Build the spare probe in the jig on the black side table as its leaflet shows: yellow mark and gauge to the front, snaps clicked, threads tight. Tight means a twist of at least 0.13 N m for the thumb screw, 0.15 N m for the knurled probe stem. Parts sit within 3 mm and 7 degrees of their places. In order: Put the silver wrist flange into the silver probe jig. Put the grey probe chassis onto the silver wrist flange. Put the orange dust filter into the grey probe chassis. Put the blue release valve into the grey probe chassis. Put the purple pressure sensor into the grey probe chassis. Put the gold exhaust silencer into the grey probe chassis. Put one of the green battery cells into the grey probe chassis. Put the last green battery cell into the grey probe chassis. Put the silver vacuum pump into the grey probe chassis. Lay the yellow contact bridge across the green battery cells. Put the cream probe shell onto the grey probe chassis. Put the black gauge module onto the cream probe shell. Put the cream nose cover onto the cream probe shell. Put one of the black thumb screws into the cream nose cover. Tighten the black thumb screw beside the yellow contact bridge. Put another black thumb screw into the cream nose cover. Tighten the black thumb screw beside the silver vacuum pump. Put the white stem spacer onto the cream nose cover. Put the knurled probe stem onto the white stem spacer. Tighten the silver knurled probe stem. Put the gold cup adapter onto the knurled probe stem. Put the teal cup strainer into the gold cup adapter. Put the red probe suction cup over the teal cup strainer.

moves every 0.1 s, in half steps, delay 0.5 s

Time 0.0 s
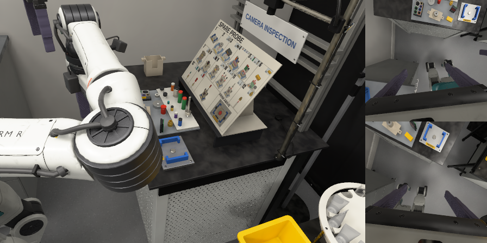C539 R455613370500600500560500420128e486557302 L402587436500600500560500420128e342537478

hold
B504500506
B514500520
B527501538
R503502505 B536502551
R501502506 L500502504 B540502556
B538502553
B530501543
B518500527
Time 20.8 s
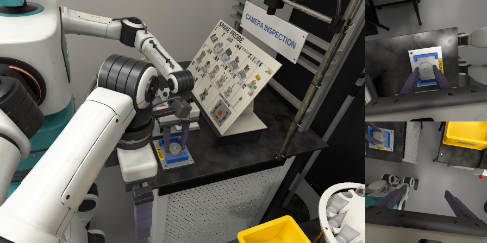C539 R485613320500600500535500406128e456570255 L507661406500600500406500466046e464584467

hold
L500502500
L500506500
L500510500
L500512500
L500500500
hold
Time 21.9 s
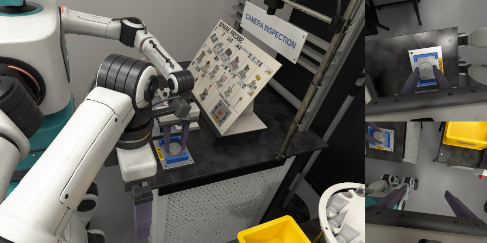C539 R485613320500600500535500406128e456570255 L507661406500600500406500466046e464584467

hold
L500498500
L500496500
hold
L500500500
L500504500
L500508500
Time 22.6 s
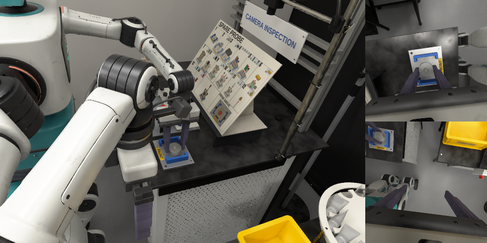C539 R485613320500600500535500406128e456570255 L507661406500600500406500466046e464584467

L500510500
L500512500
L500500500
hold
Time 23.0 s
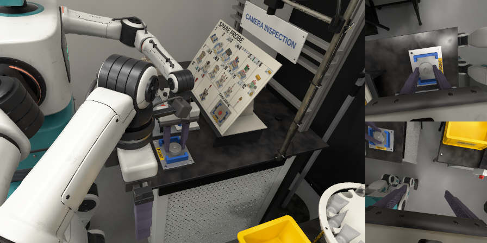C539 R485613320500600500535500406128e456570255 L507661406500600500406500466046e464584467

hold
hold
hold
hold
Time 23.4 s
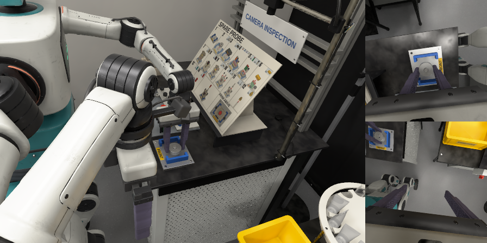C539 R485613320500600500535500406128e456570255 L507661406500600500406500466046e464584467

hold
L500498500
hold
L500502500
L500508500
L500510500
L500500500
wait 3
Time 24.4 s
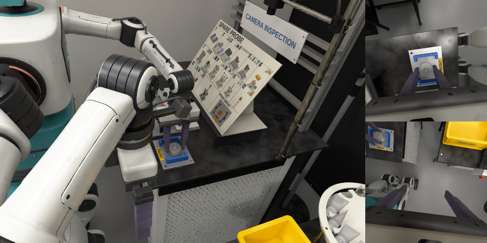C539 R485613320500600500535500406128e456570255 L507661406500600500406500466046e464584467

hold
hold
hold
L500498500
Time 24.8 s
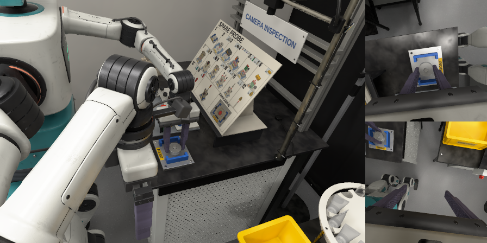C539 R485613320500600500535500406128e456570255 L507661406500600500406500466046e464584467

hold
hold
L500504500
L500510500
L500512500
L500500500
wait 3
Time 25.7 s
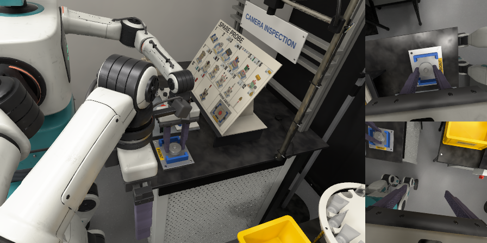C539 R485613320500600500535500406128e456570255 L507661406500600500406500466046e464585467

hold
hold
hold
L500498500
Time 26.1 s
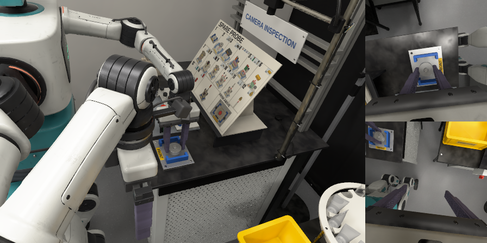C539 R485613320500600500535500406128e456570255 L507661406500600500406500466046e464585467

L499496498
L496496500
L491498501
L492500502
L494506501
L498510501
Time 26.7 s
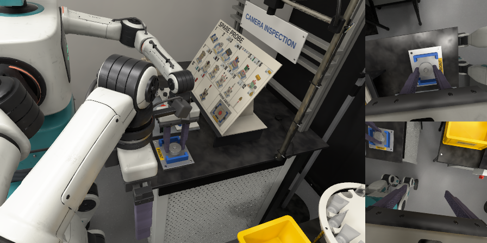C539 R485613320500600500535500406128e456570255 L507661406500600500406500466046e464585467

L500510500
L498510501
L498506501
hold
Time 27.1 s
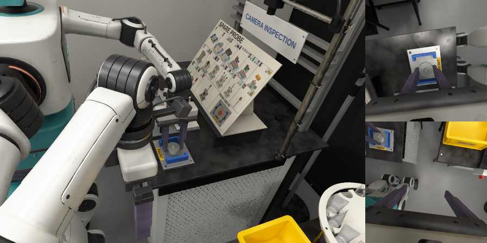C539 R485613320500600500535500406128e456570255 L505661406500600500406500466046e464584468

hold
L498508501
L498514501
L498518501
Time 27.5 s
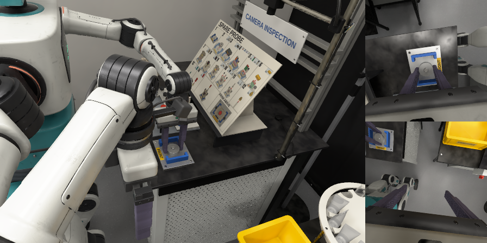C539 R485613320500600500535500406128e456570255 L505662406500600500406500466046e463585468

L498522501
L498524501
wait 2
L498518501
L498510501
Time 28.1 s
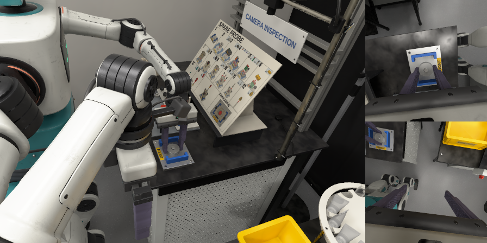C539 R485613320500600500535500406128e456570255 L505662406501600500406501466046e463586468

L498502501
L498500501
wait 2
L498500501501500502510
L498500501501500502509
